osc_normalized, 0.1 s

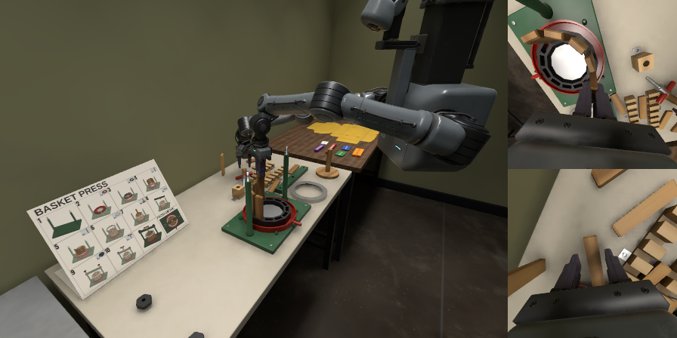R 678 -404 54, 6 -25 -97, -98 -21 0, 46. L 566 -39 185, 0 0 -100, 49 -87 -1, 11. Base. Camera 516 904 664, 7 -90 -44, -100 -7 -2

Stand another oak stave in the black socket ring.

[0.000, 0.000, 0.000, 0.000, 0.000, 0.000, 0.03, 0.000, 0.000, 0.000, 0.000, 0.000, 0.000, 1.00, 0.000, 0.000, 0.000]
